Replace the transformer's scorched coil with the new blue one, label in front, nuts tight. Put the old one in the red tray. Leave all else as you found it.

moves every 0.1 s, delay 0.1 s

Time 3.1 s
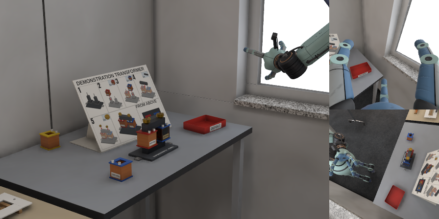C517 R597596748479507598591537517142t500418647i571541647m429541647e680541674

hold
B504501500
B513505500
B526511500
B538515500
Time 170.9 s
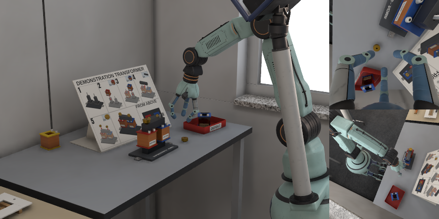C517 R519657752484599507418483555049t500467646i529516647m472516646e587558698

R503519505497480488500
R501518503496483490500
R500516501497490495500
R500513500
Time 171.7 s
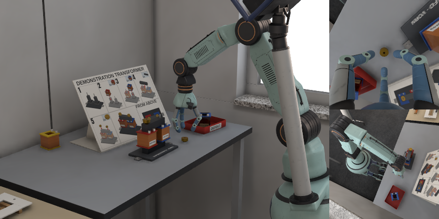C517 R520669754499600500404499530049t500467646i529516647m472516646e579563705

R500507501501500499500
R500516501
R500521500
R500521500
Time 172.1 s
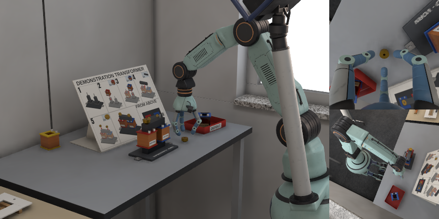C517 R520674754500600500404500529049t500467646i529516647m472516646e577565707

R500516500
R500511500
R500505500
R500502500
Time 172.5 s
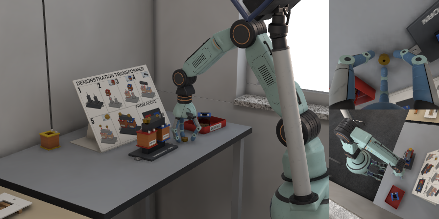C517 R520679754500600500404500530049t500467646i529516647m472516646e575566708

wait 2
Rt500504500i495498500m504498500
hold
Ri496498500m504498500
Rt500504500i496497500m504498500
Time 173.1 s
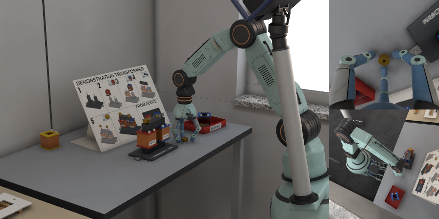C517 R520680754500600501404500530043t500470646i525515647m475515646e575566708

Ri496497500m504498500
Rt500504500i496497500m503498500
Rt500504500i495498500m504497500
Ri495498500
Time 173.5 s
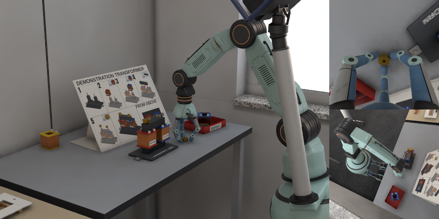C517 R520680754500600501404500530034t500474646i521512647m479513646e575566708

Rt500504500i495498500m504498500
Rt500504501i495497500m504498500
Ri495497500
Rt500501500i498498499m501499500
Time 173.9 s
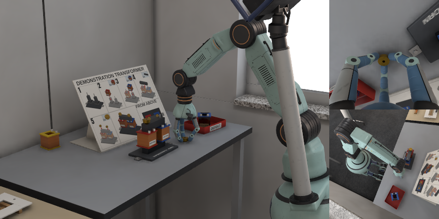C517 R520680754500600501404500530025t500478647i517510647m482510647e575566708

Rt500504497i494496496m505497497
Rt500507496i490494494m509494495
R500499500t500509496i488493494m511494494
R500491500500497500500i489494495
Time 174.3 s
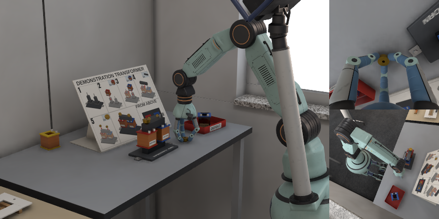C517 R520680754500600500404500530023t500479646i515509646m483509646e575566708

R500482500500492500500t500505498i493496497m507497497
R499477499500482500500
R498475498500471500500
R496474497499465500500i492496496m507496497
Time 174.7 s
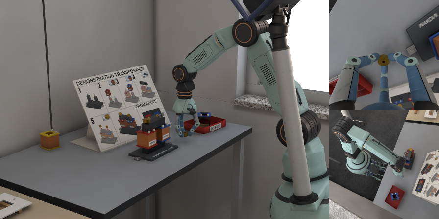C517 R520673754500600501401500516023t500479646i516509647m483510646e577564706

R495474496499464499500t500507497i490495495m508495496
R494475495500464499500i489495495m509494496
R492475494500464500500t500508497
R491476493500463500500m510494495
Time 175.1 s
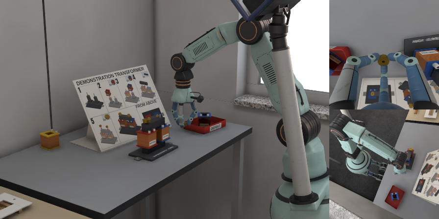C517 R518662752500600500407501463022t500479646i515509646m483509646e580562703

R490477492500464500500
R489478491499464500500i490494495
R488478490499464500500
R487479490500464500500
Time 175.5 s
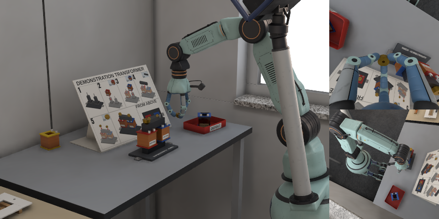C517 R514651748500600500441500419022t500480646i515509646m483509646e581561701

R487480489500463499500
R487481489499463499500
R485482488499464500500
R485482487500464500500
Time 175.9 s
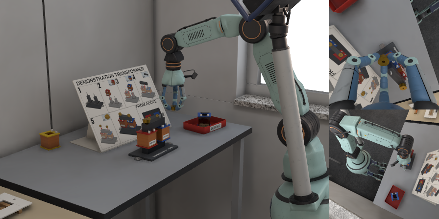C517 R508642743501600500492500400022t500480646i515509646m483509646e580561700

R484483487500464500500
R483485487499464500500
R483487486499464500500
R484493487499467500500
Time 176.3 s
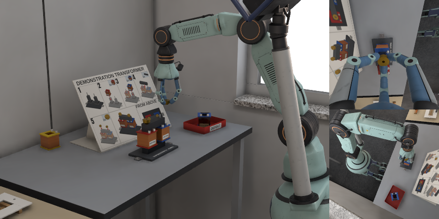C517 R501635738501600501546500411022t500480646i515509646m483509646e578562699

R486500489500471500500
R491507493500480500500
R497511497499488501500
R500510499t500506497i491496496m509496496
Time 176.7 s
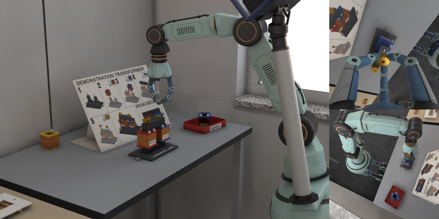C517 R496634733501600501578500438022t500480646i515509646m483509646e575563699

R500506500500499500500t500505498i493497497m507497497
R500503500
hold
Rm507496497
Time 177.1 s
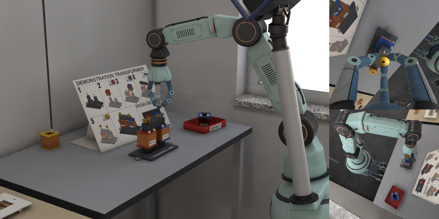C517 R495638733501600500581500441023t500479646i515509647m483510646e574563699

R500501500
hold
R500500500
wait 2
R501507500
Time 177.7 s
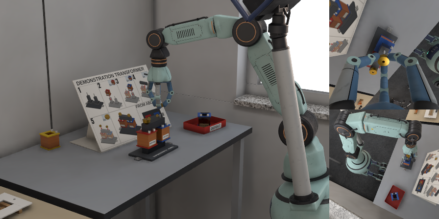C517 R496638733500600500581500441023t500479646i515509647m483510646e574563699

R502513500500500501500
R502514500
R501511500
R500510500
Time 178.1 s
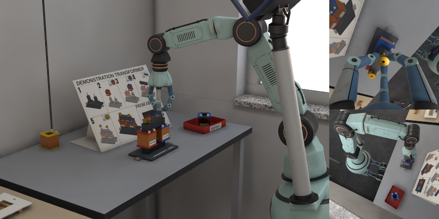C517 R496643733500600500581500441023t500479646i515509647m483510646e575563699

R500508501
hold
R500501500
hold
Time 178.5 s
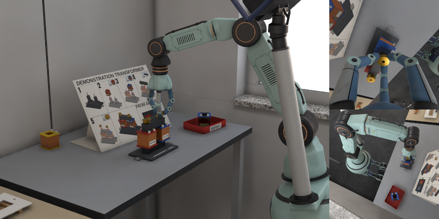C517 R496646733500600500581500441023t500479646i515509647m483510646e574564699

hold
R500500500500502500500
R500501500500505500500
R500502500500507500500
R500502500500511500500
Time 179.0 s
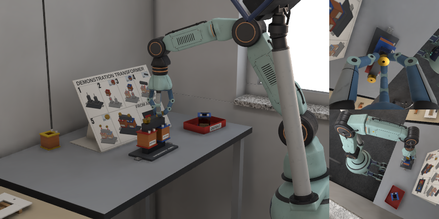C517 R496646733500600500579500438023t500479646i515509647m483510646e574564699

R500502500500520500500
R500502499500530500500
R500501499500542500500
R500501499500552500500t500506498i491497496m508494496
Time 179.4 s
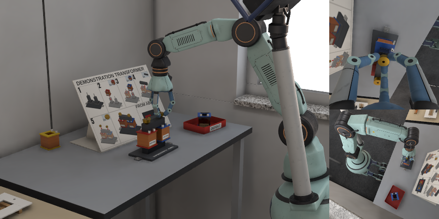C517 R496647732500600500550500413022t500480646i516509647m484510646e574564699

R499501499500557500500t500507497i490496495m509494495
R499501500500558500500i488496495m510493495
R499501500500557500500
R499500500500557500500
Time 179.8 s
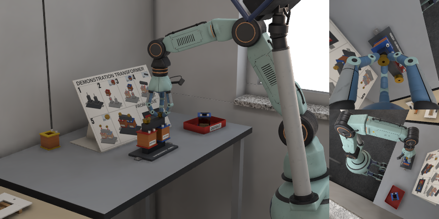C517 R496647732500600500478500402022t500480646i515508646m484510646e574564699

R499500500500558500500
R499501500500558500500
R499501500500558500500
R499500501500558500500
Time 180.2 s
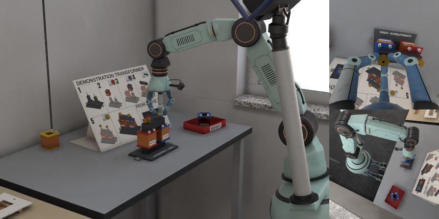C517 R496647732500600500411500454022t500480646i515508646m484510646e574564699

R499500501500558500500
R499501501500558500500
R499501501500558500500
R500500501500557500500
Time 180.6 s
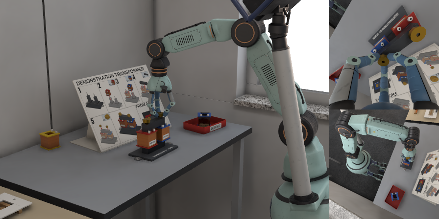C517 R495647732500600500408500539022t500480646i515508646m484510646e573564699

R500500501501557500500i489498495m510493495
R500501501501558500500
R500501501500558501500
R501500501500558501500
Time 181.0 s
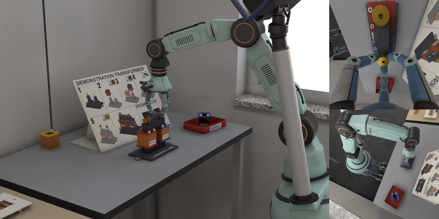C517 R495647733500600500469500595022t500480646i515509646m483509646e573564699

R501500501500558500500
R501501500500558500500
R501501500500558500500
R501500500500558500500
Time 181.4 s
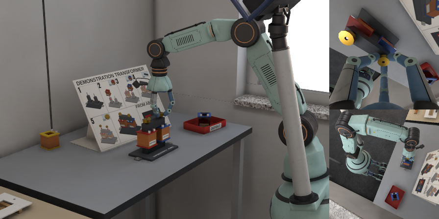C517 R496647733500600500562500578022t500480646i515509646m483510646e574564699

R501500500500558500500
R501501500501555500500
R500500500501547500500
R500500499500535500500
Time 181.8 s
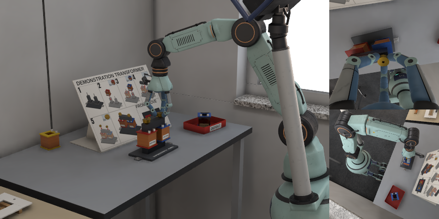C517 R496647733500600500599500514022t500480646i515509646m483509646e574564699

R500501500500519500500
R500500500t500504499i493499498m507495497
hold
R500501500500500500500m508494496
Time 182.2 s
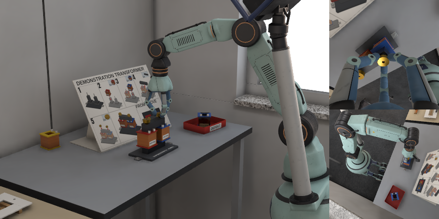C517 R496647733500600500598500481022t500480646i515509646m483510646e574564699

Rt500503499i495499498m506496497
R500501500500498500500t500501499i498500499m502499499
R500501500500493500500t500499500i501501500m499501500
R500501500500483500500t500497500i503502500m497502500
R500500500500471500500t500495500i504502500m496502500
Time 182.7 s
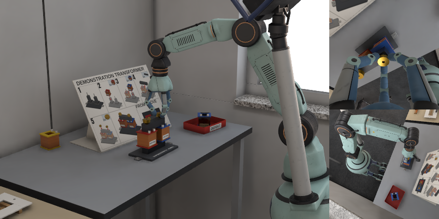C517 R496647733500600500599501485024t500479646i516510647m482510646e574564699

R500500500500457500500i504502500m497502500
R500500500500446500500t500498500i505503500
R500500500500443499500i504502500
R500500500500442499500m499501500
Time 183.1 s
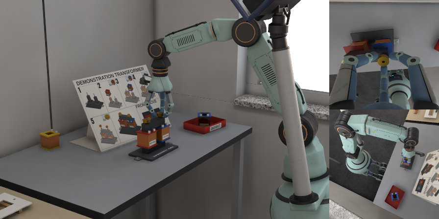C517 R496647733500600500584500554034t500474646i521513647m478512646e574564699

R499500500499441500500
R500500500499441500500
R500500500500442500500t500499500
R500499500500441500500
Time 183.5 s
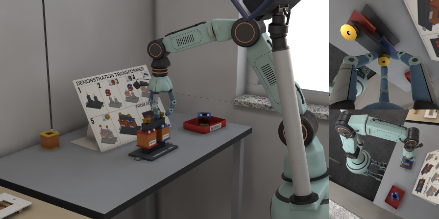C517 R496647733500600500522500598036t500474646i523513647m478513646e574564699

R500499500500441500500
R500500500500442500500
R500500500500442500500
R500500500500441499500
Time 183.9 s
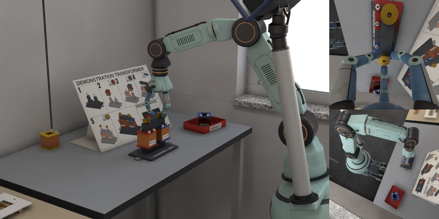C517 R496647733499600500438499579037t500473646i523513647m478513646e574564699

R500500500500442499500
R499500499500442500500
R500500500500442500500
R500500500500441500500
